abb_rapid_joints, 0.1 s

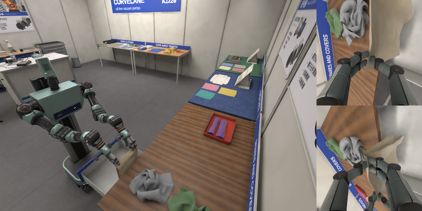R joints 54 -16 59 -10 -70 -163, 794 -69 899, 67 11 -73, -74 17 -65, 0, tips 0 -12 145, 12 5 146, -12 5 147. L joints 53 -16 60 -12 -70 10, 796 78 899, 69 -8 -72, -72 -6 -69, 0, tips 0 8 144, 12 -7 147, -12 -10 147. Torso joints 581. Base. Camera 1348 -382 1716, -48 69 -55, 83 56 -2
T_ROB_R: MoveAbsJ [54.0,-16.2,58.7,-9.9,-70.4,-163.5], vmax, fine, tool0;
T_ROB_R: g_MoveTo 0.0;
T_ROB_R: Set_thumb [0.0,-11.6,145.1];
T_ROB_R: Set_index [11.5,4.6,146.0];
T_ROB_R: Set_middle [-11.5,4.5,146.6];
T_ROB_L: MoveAbsJ [53.1,-16.3,60.0,-12.4,-69.6,10.4], vmax, fine, tool0;
T_ROB_L: g_MoveTo 0.0;
T_ROB_L: Set_thumb [0.0,8.1,143.9];
T_ROB_L: Set_index [11.5,-7.1,147.3];
T_ROB_L: Set_middle [-11.5,-9.6,146.8];
Set_torso [580.7];
Set_base [0.0,0.0,0.0];

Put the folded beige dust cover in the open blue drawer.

T_ROB_R: MoveAbsJ [52.8,-16.0,57.8,-9.9,-68.2,-163.4], vmax, fine, tool0;
T_ROB_R: Set_thumb [0.0,14.3,130.5];
T_ROB_R: Set_index [11.5,-14.8,135.1];
T_ROB_R: Set_middle [-11.5,-16.7,135.1];
T_ROB_L: MoveAbsJ [51.8,-16.1,59.2,-12.5,-67.5,10.5], vmax, fine, tool0;
T_ROB_L: Set_thumb [0.0,-15.2,130.3];
T_ROB_L: Set_index [11.5,15.0,135.8];
T_ROB_L: Set_middle [-11.5,10.7,136.8];
Set_base [-0.2,0.0,0.0];
